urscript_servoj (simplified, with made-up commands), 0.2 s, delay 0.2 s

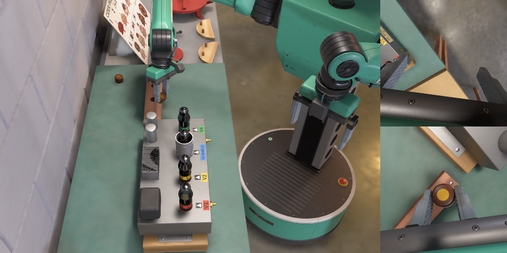R joints 114 72 -117 118 -89 70 -52, 528 -361 130, 20 11 -97, 97 11 21, 34. L joints 128 37 -101 84 -61 105 -132, 590 219 423, 0 0 -100, 0 100 0, 110. Torso joints 547. Base. Camera 1235 416 1094, -51 -46 -73, -67 74 -1
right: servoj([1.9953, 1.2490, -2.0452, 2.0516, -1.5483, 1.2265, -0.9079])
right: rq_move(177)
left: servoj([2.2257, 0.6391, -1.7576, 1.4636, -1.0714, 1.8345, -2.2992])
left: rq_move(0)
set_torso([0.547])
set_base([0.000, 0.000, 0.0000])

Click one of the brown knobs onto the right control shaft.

right: servoj([2.0062, 1.0175, -2.0341, 2.1808, -1.7254, 1.3622, -0.7003])
right: rq_move(200)
left: servoj([2.2258, 0.6397, -1.7576, 1.4647, -1.0714, 1.8339, -2.2988])
set_base([0.000, 0.000, 0.0002])
